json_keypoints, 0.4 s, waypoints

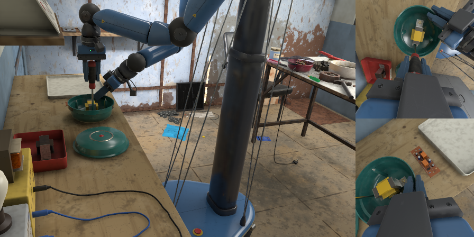R 479 -158 859, 65 -29 -70, -43 -90 -3, 10. L 517 -36 979, 1 -1 -100, -100 0 -1, 30. Base. Camera 664 1119 1350, -37 -83 -41, -93 37 8
{"right": {"points": [401.0, -123.9, 942.7, 485.9, -144.6, 859.0, 472.9, -172.1, 858.2]}, "left": {"points": [516.5, -35.0, 1098.5, 492.1, -36.0, 978.4, 542.1, -35.7, 978.6]}, "base": [0.0, 0.0, 0.000]}

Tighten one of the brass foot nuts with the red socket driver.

{"right": {"points": [401.7, -123.9, 942.7, 483.8, -150.1, 858.5, 475.2, -168.2, 858.2]}, "left": {"points": [516.8, -35.6, 1100.2, 507.2, -36.2, 980.1, 527.4, -36.2, 980.2]}, "base": [0.1, -0.1, 0.000]}
